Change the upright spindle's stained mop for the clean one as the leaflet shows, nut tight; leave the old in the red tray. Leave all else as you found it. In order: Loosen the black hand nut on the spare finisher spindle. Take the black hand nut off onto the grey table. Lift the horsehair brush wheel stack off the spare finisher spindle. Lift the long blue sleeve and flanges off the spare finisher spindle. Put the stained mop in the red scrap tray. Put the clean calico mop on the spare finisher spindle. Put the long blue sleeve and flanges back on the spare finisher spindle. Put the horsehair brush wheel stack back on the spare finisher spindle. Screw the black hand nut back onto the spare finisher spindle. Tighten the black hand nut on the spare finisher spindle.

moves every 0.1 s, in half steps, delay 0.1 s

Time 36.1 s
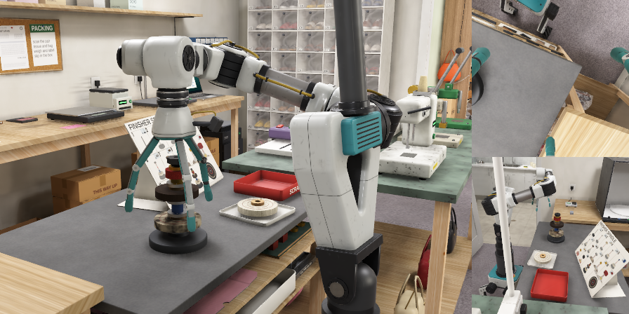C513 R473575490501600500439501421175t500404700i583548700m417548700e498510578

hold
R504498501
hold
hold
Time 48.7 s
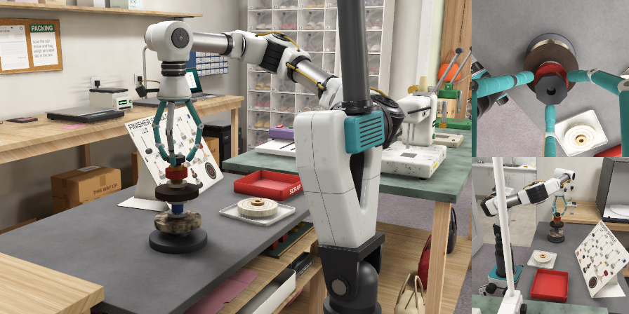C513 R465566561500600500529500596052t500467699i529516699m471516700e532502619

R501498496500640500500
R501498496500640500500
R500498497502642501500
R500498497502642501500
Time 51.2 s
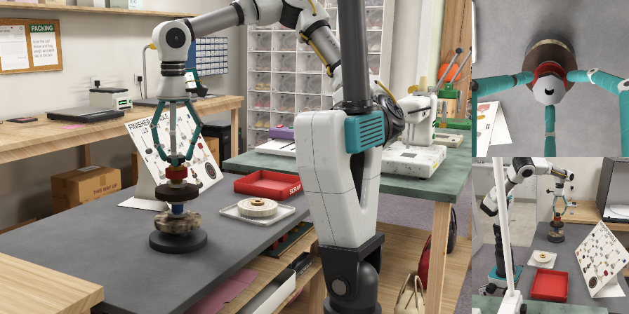C513 R465566561501600500415500447047t500470699i526515699m474515700e543472601

R501496496502492501500t500508498i490494497m511494497
R501498496500456500500t500514495i484491494m517490493
R501498496501414498500t500517496i482489494m520488493
R501498498500384500500
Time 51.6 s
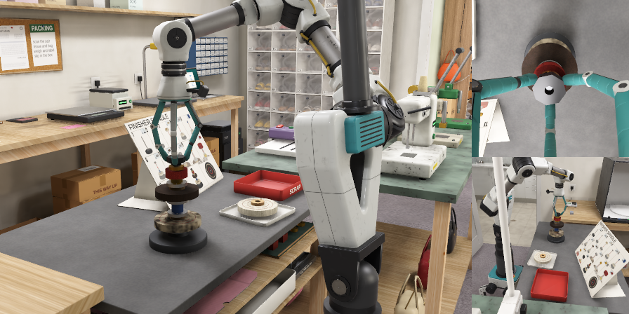C513 R465566561500600500423500436037t500474699i520513698m478512699e542474603

R501496498500372500500t500516496i485488495
R500496497500370500500e487542535
R500496497501368498500
R500496497503368500500
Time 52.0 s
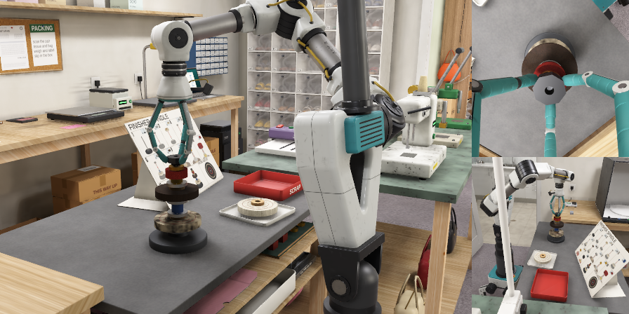C513 R466566561500600500487500401037t500475699i521513699m479513699e540481609

R500498497502368501500
R500496497500368500500i483488494m517487494
R500496497500368500500e487542525
R498496496500368500500
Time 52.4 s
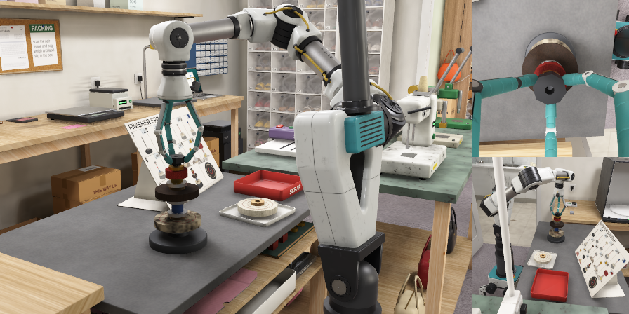C513 R466566561500600500561500420037t500475699i521513699m479513699e537489614

R498496496502366501500
R498498496502366501500
R498498496502368501500e488536516
R498496496500368500500
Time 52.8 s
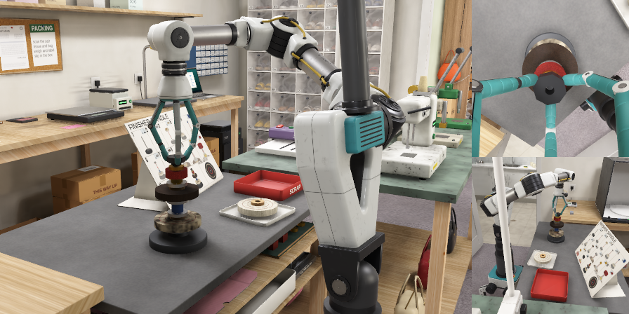C513 R466566562500600500599500487037t500475699i521513699m479513699e535495617

R499496494500368500500t500515496i484486494m517486494
R499498494500366500500
R499498494502366501500e487534510
R499498494502368501500
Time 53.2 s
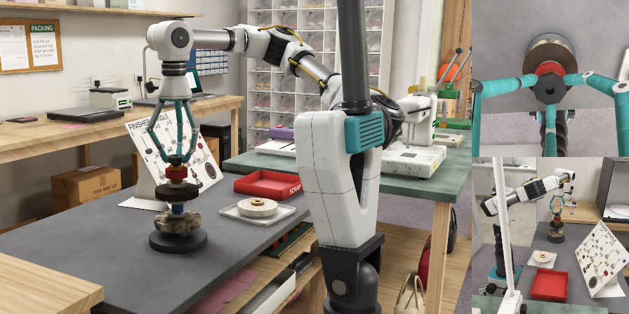C513 R466566562500600500579500561037t500475699i521513699m479513699e532501619

R499496494500368500500
R500496493501368498500e491528508
R500498493501366498500
R500498493500366500500
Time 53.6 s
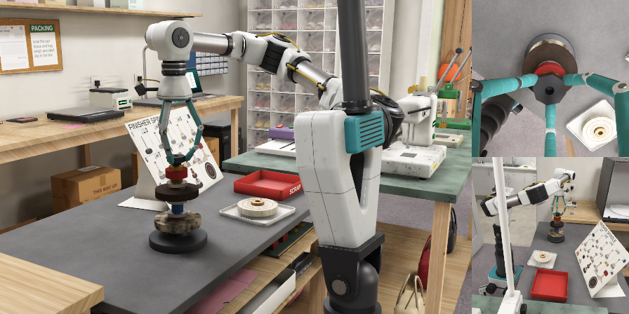C513 R465566562500600500513500599037t500475699i521513699m478513699e530506620

R502498494500366500500
R502498494500368500500i485485494m518485493e492530507
R502498494500368500500
R502496494501368498500
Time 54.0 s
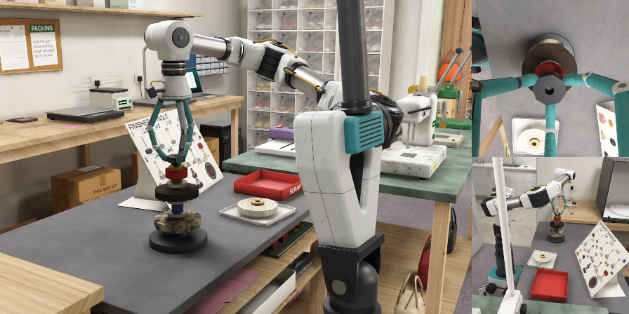C513 R465566562500600500439500579037t500475699i521513699m478512699e529511621

R502498494501366498500e492526504
R502498494501366498500
R502498494500366500500
R502498497500368500500
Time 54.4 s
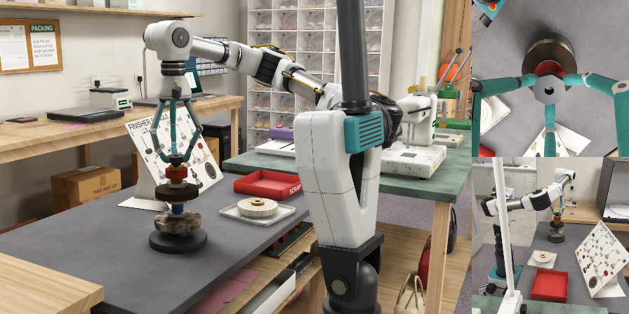C513 R465566561500600500401500513037t500475699i520513699m478512699e527515621

R502498497500374500500
R502498497501410498500e489534502
hold
R501498498
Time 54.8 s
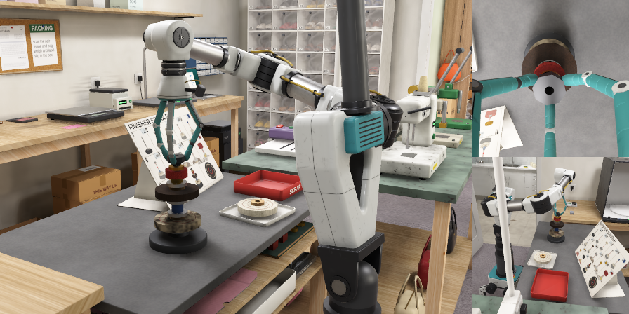C513 R465566561500600500413500450037t500474699i521512699m478512699e525520621

hold
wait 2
Rt500508498i493492497m509493497
Rt500499500i500500501m500500501e508490503
R501498498502502501500i501500500m499500500
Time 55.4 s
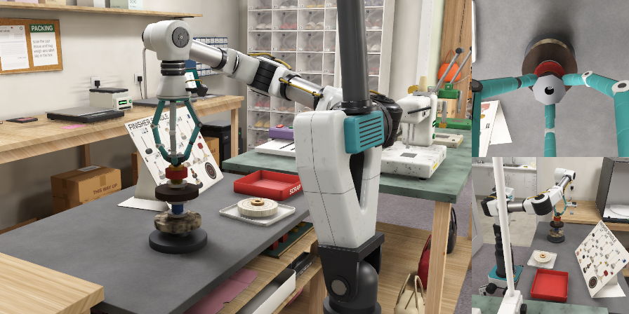C513 R465566561500600500415500447037t500474699i521513699m478512699e525520621

Rt500498500i501501500m498500500e509482502
R501498496500506500500t500498500i501500499m498500499
R500498497500516500500t500497500i502501500m498501500
R501498496500552500500t500497500i505502500m496503500e508490503
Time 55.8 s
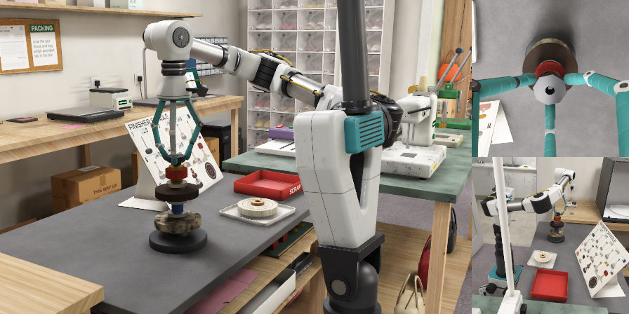C513 R465566561500600500414500449043t500471699i523514699m476513699e526517621

R501498496499594502500t500497500
R501498496500624500500m497502500
R500496497500636500500e513474500
R501498496500638500500
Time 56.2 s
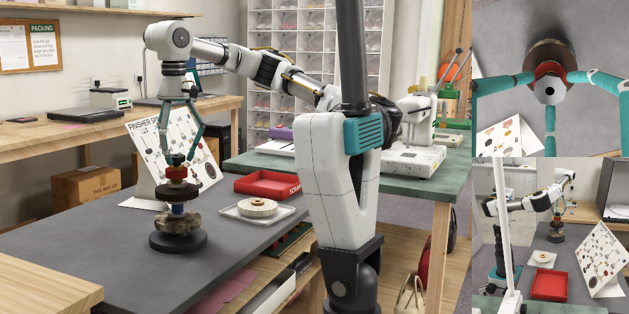C513 R465566561500600500400500501051t500468699i528516699m472516699e527514621

R501498496499640502500
R501500498499640502500
R498498499499640502500e513478500
R500498497500640500500
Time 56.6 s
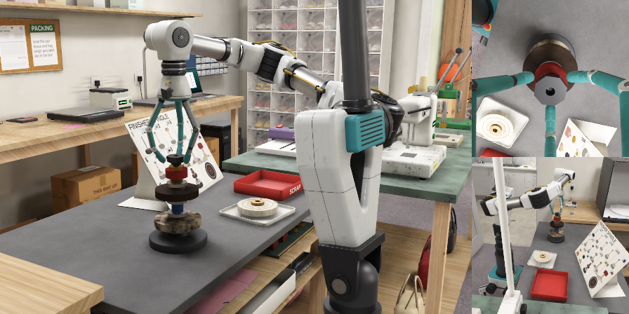C513 R465566561500600500433500574052t500468699i528516699m472516699e529509621

R501498496500640500500
R501496496500640500500e517468497
R502498497500640500500
R502496497500640500500
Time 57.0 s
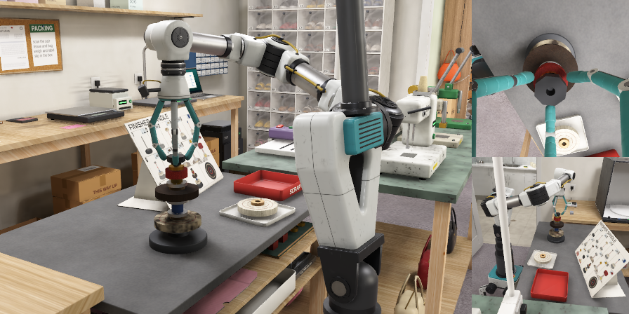C513 R465566561500600500510500600052t500468699i528516699m472516699e531504619

R500500497500640500500
R498498499499640502500e516470495
R500498497500640503500
R502496497500640500500
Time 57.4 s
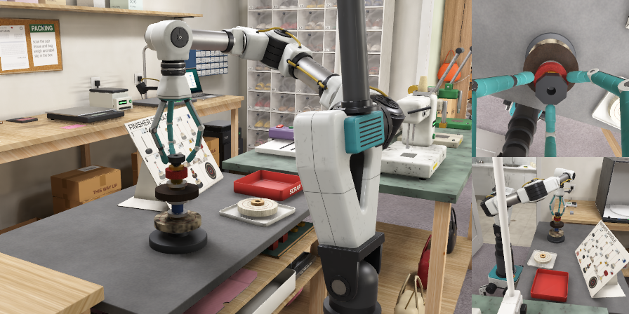C513 R465566561500600500580500560052t500468699i528516699m472516699e534498618

R502498497500642500500
R500498497500642500500
R500498497500640500500
R501498496500640500500
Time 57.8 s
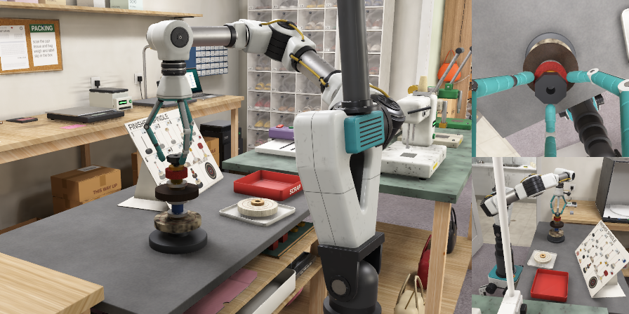C513 R465566561500600500598500481052t500468699i528516699m472516699e535493616

R500498497500640500500
R500498497500640500500
R500498497500640500500
R501498496500640500500e518458476
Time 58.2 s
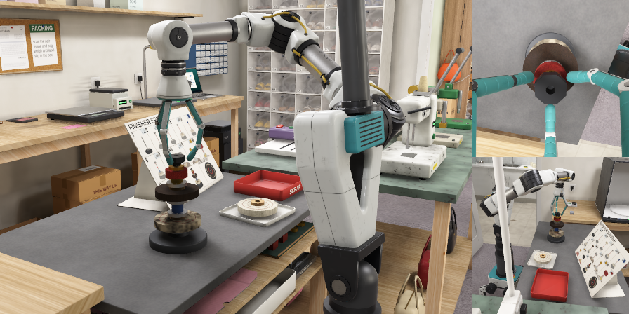C513 R465566561500600500552500415052t500468699i528516699m472516699e538487613

R501498496500640500500
R501498498500640500500
R501498498500640500500
R500498497499640502500e520450460
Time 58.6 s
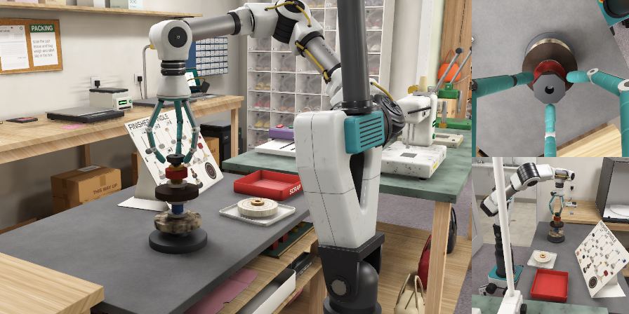C513 R465566561500600500472500404052t500468699i528516699m472516699e540479607

R501498496500632503500
R501496496502594501500
R500498497500550500500
hold
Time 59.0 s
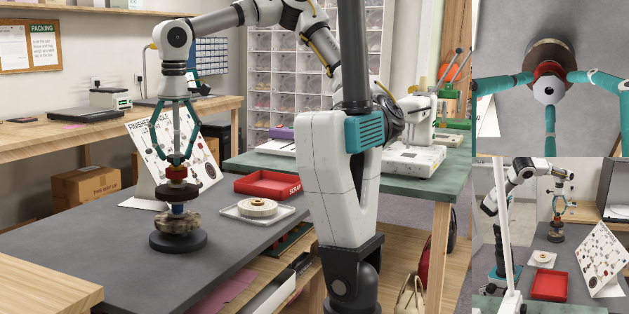C513 R465566561500600501417500444052t500468699i528516699m472516699e543472601

hold
hold
hold
Rt500504500i496498500m505497500
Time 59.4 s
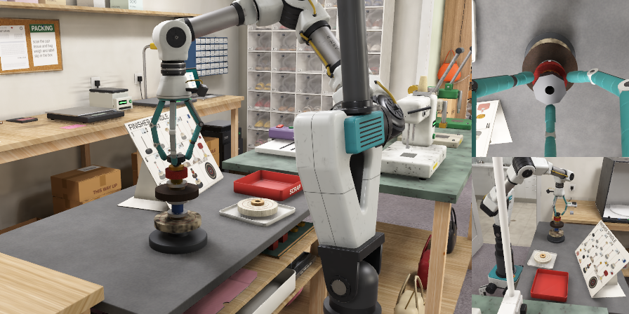C513 R465566561500600500415500447052t500468699i528516699m472516699e543472601

Rt500510500i491495500m509495500
Rt500502500i497498500m503498499
Rt500507499i491494498m509495498
Rt500512497i484490495m516490495
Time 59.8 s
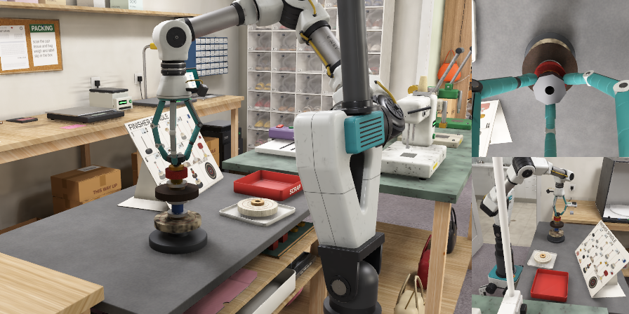C513 R465566561500600500415500447039t500473699i522513699m478513699e543472601

Rt500516496i481488494m520488494
Rm518489494
hold
R502498497500478500500
R502498497500436500500
R502498497500396500500
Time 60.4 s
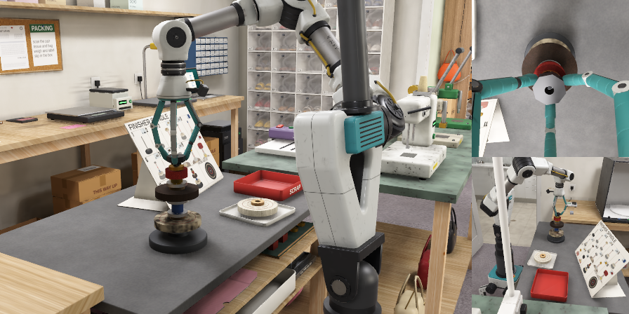C513 R465566561500600500423500436037t500474699i520513699m479512699e542474603

R501496498500376500500e487540538
R501496498502370501500
R501498498502368501500
R501498498503368500500
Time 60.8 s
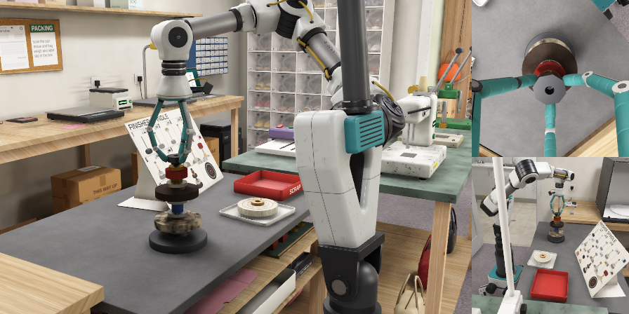C513 R466566561499600500487500401037t500474699i520513699m479512699e540480609

R500498497501368498500
R500498497501368498500
R500498497500368500500e487542525
R500498497502368501500t500514496i483487494
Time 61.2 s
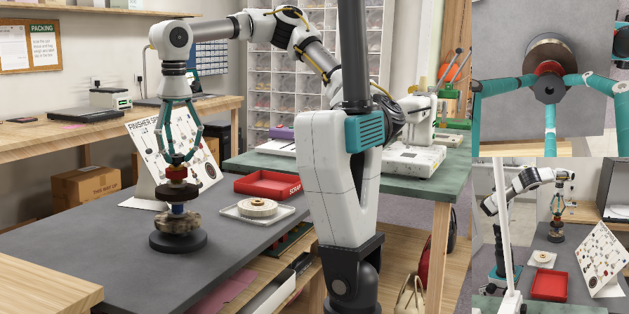C513 R466566561500600500561500420037t500475699i521513699m479513699e538488614

R500498497502366501500
R500498497502366501500
R500498497500368500500e489538519
R498498496501368498500
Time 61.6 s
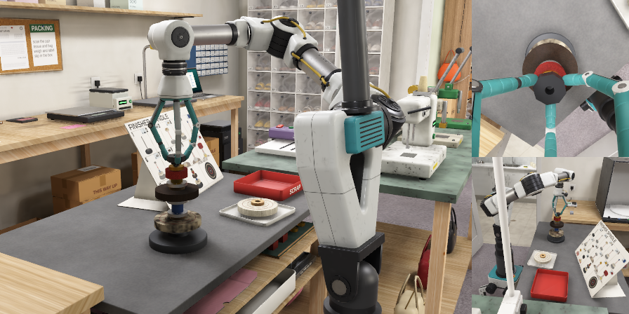C513 R466566562500600500599500487037t500475699i521513699m479513699e535495617

R498498496501368498500
R498498496502366501500
R499498494500368500500e492532514
R501498496500368500500
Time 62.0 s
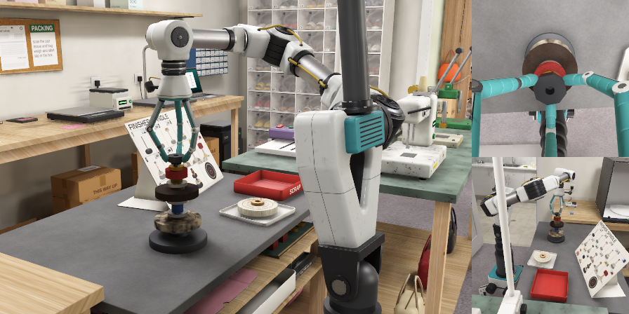C513 R466566562500600500579500561037t500475698i521513699m479513699e533500619

R499496494500368500500
R501498496500366500500
R501498496500366500500
R501498496500366500500i484486493e492526507
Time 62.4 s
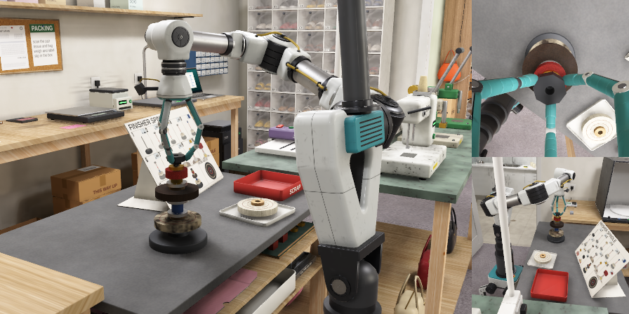C513 R465566562500600500513500599037t500475698i521513699m479513699e531506620

R502498494500368500500
R502498494500368500500
R502498494500368500500
R501498496500366500500
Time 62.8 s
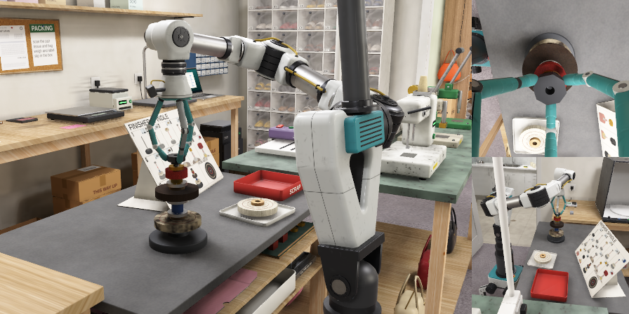C513 R465566562500600500439500579037t500475698i521513699m479513699e529510621

R501496496502366501500e490522503
R502498494503366500500e502500501
R501498496503368500500
R502496497501374498500e499506502
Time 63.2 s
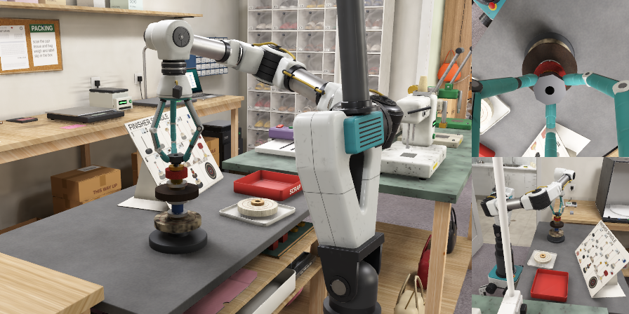C513 R465566561499600501401499513037t500475698i521513699m479513699e528511621

R502498497500386500500
R502498497500398500500e483544503
R502498497500426500500e478562503
R501498498501458498500m518487494
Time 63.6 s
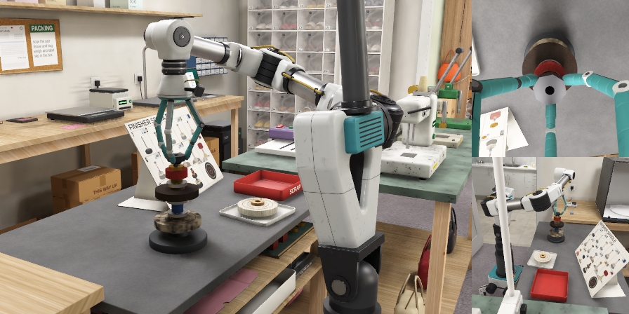C513 R465566561499600500412499453037t500475698i521513699m479513699e526517621

hold
hold
hold
R501498498500500500500t500512497i485488495m516489494
Rt500505499i493494498m507495498e508490503
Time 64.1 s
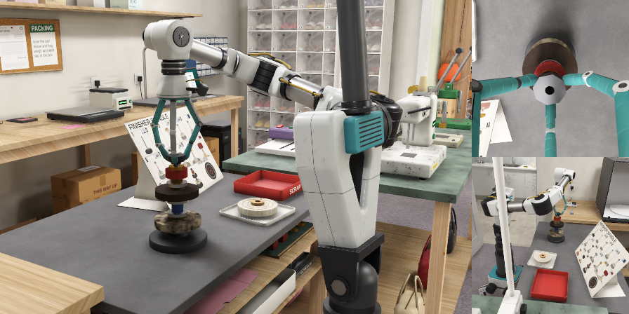C513 R465566561500600500415500447037t500475698i521513699m479513699e525520621

R502498497500502500500t500499500i501500500m499500500
R502498497500504500500e510482503
R502498497500506500500t500498500i501501500m499501500e509490504
R501498498500516500500t500498500i502501500m499501500e504492501
